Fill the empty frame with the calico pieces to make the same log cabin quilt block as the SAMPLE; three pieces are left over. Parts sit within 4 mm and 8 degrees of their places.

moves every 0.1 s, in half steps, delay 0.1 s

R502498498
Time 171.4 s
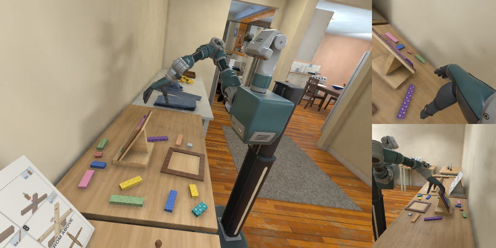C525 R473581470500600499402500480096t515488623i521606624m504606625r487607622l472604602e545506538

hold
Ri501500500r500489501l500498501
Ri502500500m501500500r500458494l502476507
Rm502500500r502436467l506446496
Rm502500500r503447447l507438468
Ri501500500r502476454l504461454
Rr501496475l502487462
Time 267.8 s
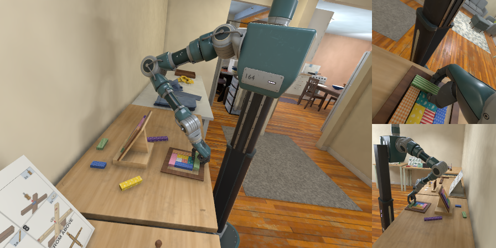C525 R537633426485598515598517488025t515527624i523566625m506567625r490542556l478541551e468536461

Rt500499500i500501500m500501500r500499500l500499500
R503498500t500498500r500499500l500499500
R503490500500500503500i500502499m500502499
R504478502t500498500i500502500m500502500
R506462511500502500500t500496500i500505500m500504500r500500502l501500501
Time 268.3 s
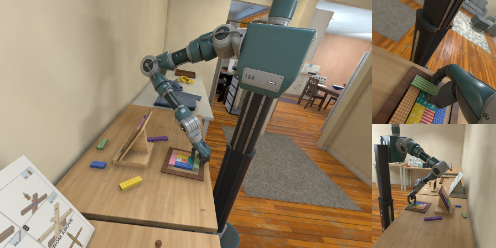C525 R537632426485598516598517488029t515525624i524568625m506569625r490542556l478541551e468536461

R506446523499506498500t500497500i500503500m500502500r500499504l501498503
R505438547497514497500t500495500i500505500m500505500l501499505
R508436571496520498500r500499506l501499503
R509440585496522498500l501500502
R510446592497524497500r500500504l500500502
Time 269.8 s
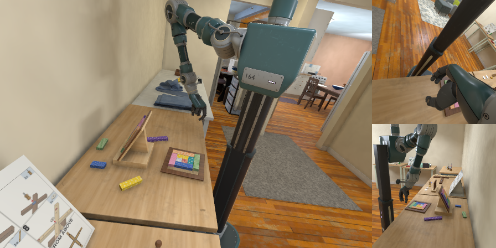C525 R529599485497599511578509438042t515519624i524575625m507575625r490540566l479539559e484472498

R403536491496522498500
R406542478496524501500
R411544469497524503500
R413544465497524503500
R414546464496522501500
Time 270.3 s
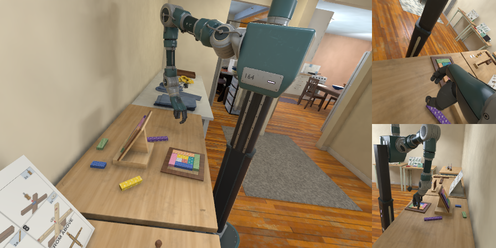C525 R506608483500600507564505424042t515519624i524575625m507575625r490540566l479539559e480478496

R416550462494522502500
R419554463495524504500
R423554462495524504500
R435552467497520503500
R452548475497516503500
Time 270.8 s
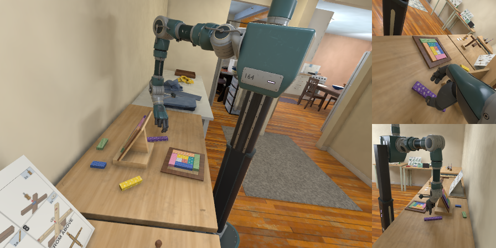C525 R482623472501600502544501410042t515519624i524575625m507575625r490540566l479539559e474492492

R472540484497512503500
R488528492500508503500
R497514497
hold
hold
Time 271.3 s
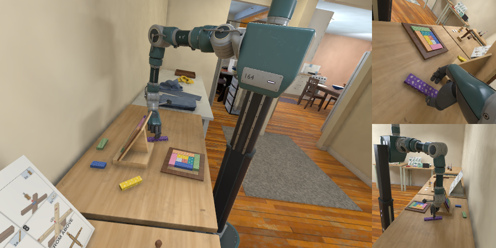C525 R476631469500600501537501407042t515519624i524575625m507575625r490540566l479539559e470502486

R503498500
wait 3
R503498497
hold
R502498499
hold
hold
R503512497497500500500
R503526497
R503524497
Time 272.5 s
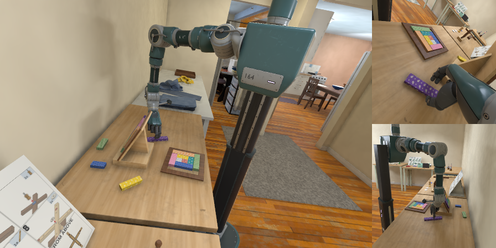C525 R476632469500600500537500407042t515519624i524575625m507575625r490540566l479539559e470503486

R502516499t500503500i500497500m500497500
R503512500500500500500t500505500i500495500m500495500
R503510500i500495500
Rt500504500i500495500m500495500
Rt500504500i500495500m500495500
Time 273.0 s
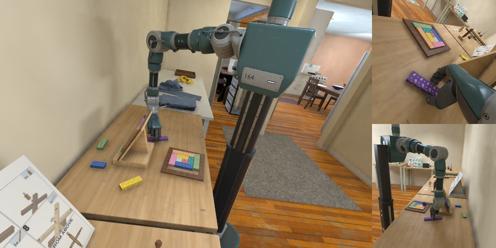C525 R476637469500600499537499407034t515523624i524571625m506571625r490540566l479539559e469508483

Rt500504500m500495500
Rt500502500i500499500m500499500
Rt500507498i499497499m500498499r500500498l500500499
Rt501512497i499494498m500496498r500500497l501500497
R502498499t501514496i499493498m499494497
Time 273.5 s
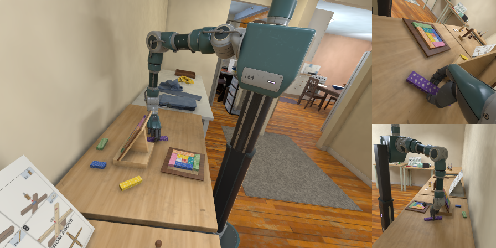C525 R476637469500600499537499407026t515526624i524567625m507568625r490540565l478539559e469508483

R502488499i499492499m499493498r500500497
R506474498t501513497i499493498r500500497l501501498
R516458495500502500500i499492498l501500498
R532448492500506500500r500500497l500500498
R560452485500510500500m500494498l500500498
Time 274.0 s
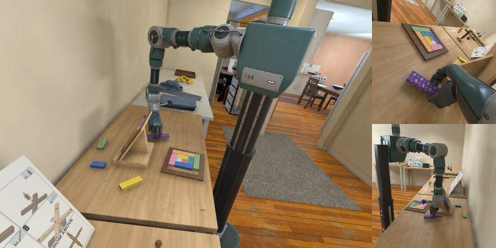C525 R478631468500600500536500407025t515527624i523566625m506566625r490540561l479540555e470503486

R587462477500514500500
R596476469500516500500r500501497l500501498
R593486466500514500500
R588494463499514498500
R581496458499514498500
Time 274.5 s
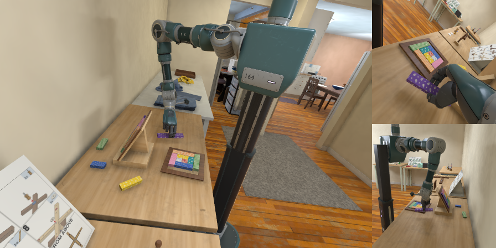C525 R500623461500600500524500403025t515527624i523566625m506566625r490541558l479540552e472496490

R574496448500514500500r500501499l500501499
R568496438501514502500
R557496421501514502500
R545496405500514500500r499501499e491546476
R530496397500516500500e492546473
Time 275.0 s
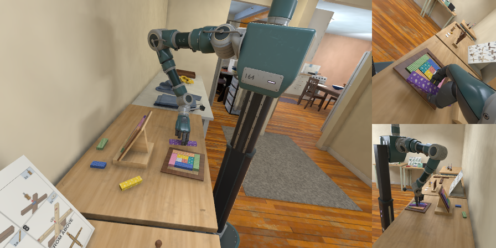C525 R517622444500600500510500401025t515527624i523566625m506566625r490542557l478541551e470506485

R517498394500516500500e492548468
R506502390500516500500e492550461
R502506393500516500500
R497514407500516500500
R497522426498514501500
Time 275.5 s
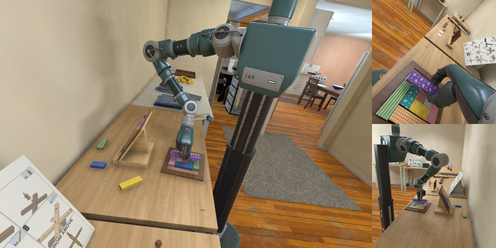C525 R520623416501600500495500400025t515527624i523566625m506566625r490542556l478541551e467520475

R499526454500510503500
R501524479
R501516494500502500500
hold
hold
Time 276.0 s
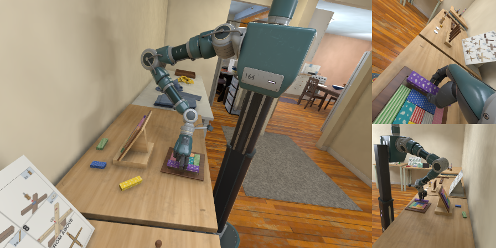C525 R519628407500600500489500401025t515527624i523566625m506566625r490542556l478541551e467529467

R503498500
R503500500
R502508496
R501514494500500503500
R502514496
R504512502
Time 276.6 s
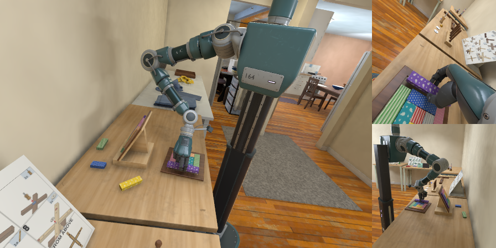C525 R519630407500600500489500401025t515527624i523566625m506566625r490542556l478541551e467530466

R503506510503500500500
R504502517507500499500
R505500509514500504500
R504502499520500509500
R505504493523500507500
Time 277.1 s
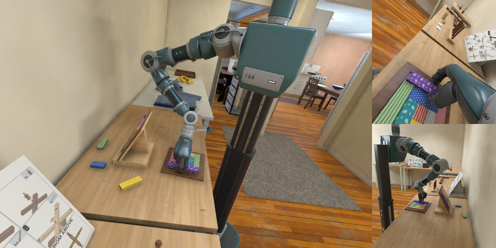C525 R519632409499600504489504401025t515527624i523566625m506566625r490542556l478541551e467531465

R505506493521500501500
R506504495
R506502498504500499500t500513497r500501500
R503500500501500494500e491490489
R500500500500500490500e486480486
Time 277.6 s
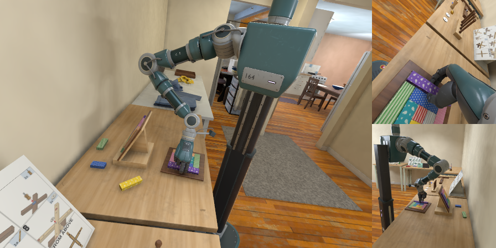C525 R520633409497598519489519402025t515527624i523566625m506566625r490542556l478541551e466533459

hold
hold
hold
hold
R503500500499500498500
R504500499
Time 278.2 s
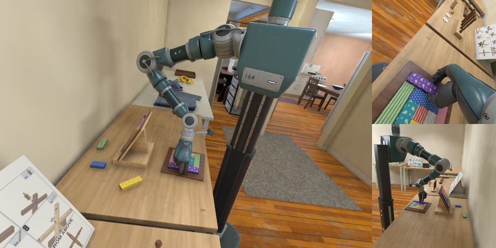C525 R520633409501598519490519402025t514526624i523566625m506566625r490543556l478541551e465531457

R503500500500500497500
R503500500501500494500
R501500502499500496500
R501502502499500496500
hold
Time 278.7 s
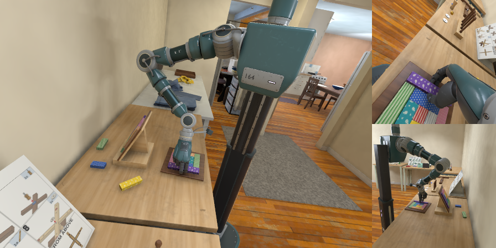C525 R520633409505598519491519402025t514527624i523566625m506566625r490543556l478541551e464530458

hold
Rt501510498i500495499m500495499
R501502502497500500500t500503500i500498500m500498500
Rt500499500i500501500m500501500
R501498502500500500500t500499500i500501500
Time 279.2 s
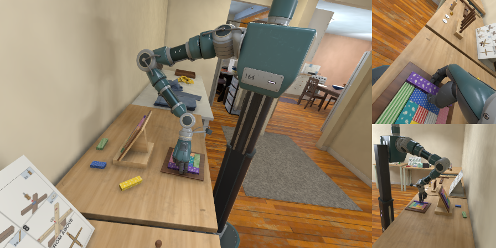C525 R520633408506598518491519402026t514526624i524566625m506567625r490543556l478541551e464530458

R503492500t500498500i500502500m500502500e494490489
R502480499t500498500i500502500m500503500e489480486
R500464500t500496500i500505500m500505500r500499501l500499501e485468491
R497448505498502501500t500499500i500502500m500502500r500498504l501498503e485456507
R484432515494500502500t501494500i500507500m500506500r500499504l501498505e495442555
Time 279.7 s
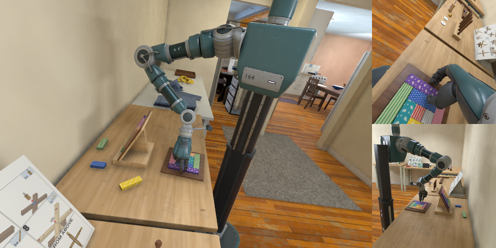C525 R520627409506598518491519402034t514522624i523571626m506571625r490542557l478541552e462526456

R470426527490500503500t501489500i500511500m500510500r500498504l500500504e510428605
R451436542488500504500t501484500i500516500m500516500r500499505l500500503e526416625
R438450550488500504500t500486500i500513500m500514500r500499505e538408621
R429458552487500503500r500501503l500500502
R428462550487500503500m500503500r500500502
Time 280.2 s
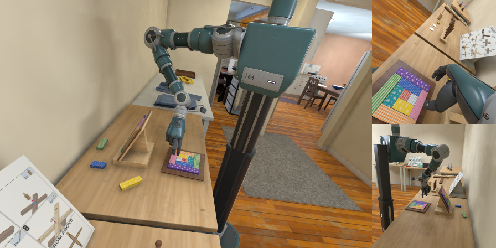C525 R507611418503600508490509401066t515506625i524588626m506588626r490540564l478540557e466507480

R435468547490500503500l500500502
R447474540493500503500l501500501e540442547
R463480527494500502500e532462533
R477488516l501500501
R489494506
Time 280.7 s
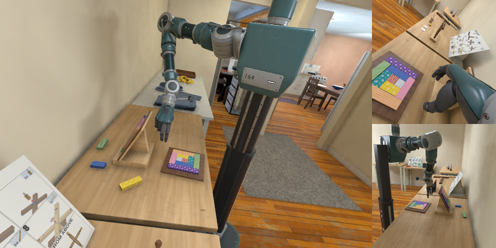C525 R493604429500600500490500400070t515504624i524589626m506589625r490540566l479540559e478489496

R497498500l500499501
R500498497
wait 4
R502500496
hold
R502498496
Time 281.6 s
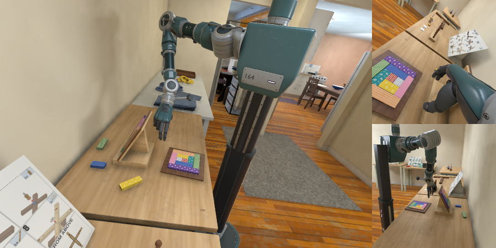C525 R492604429500600500490500400070t515504624i524589626m506589625r490540566l478539560e480488498

hold
hold
hold
hold
hold
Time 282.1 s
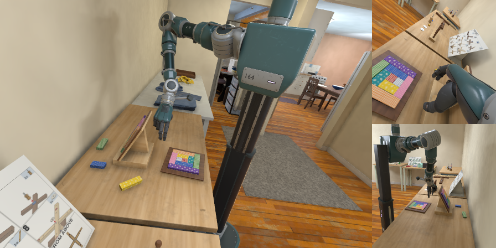C525 R491603429500600500490500400070t515504624i524589626m506589625r490540566l478539560e479488498

hold
hold
hold
hold
hold
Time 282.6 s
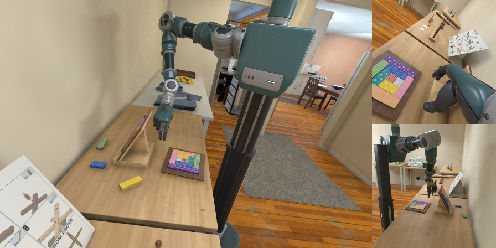C525 R491603429500600500490500400070t515504624i524589626m506589625r490540566l478539560e479488498

done
